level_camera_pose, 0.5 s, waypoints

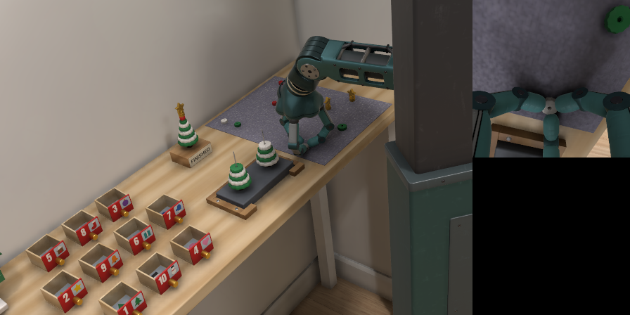R 23 736 1101, 0 100 0, 59 0 -81, 15, tips 0 -16 137, 12 7 138, -15 8 138. Base. Camera 1592, -10 55 83, 99 17 0
R506684525500600500559500419015t500500500i500500500m500500500 B500500500

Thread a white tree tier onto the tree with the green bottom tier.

R505680525500600500559500419000t500502497i496498496m505497496
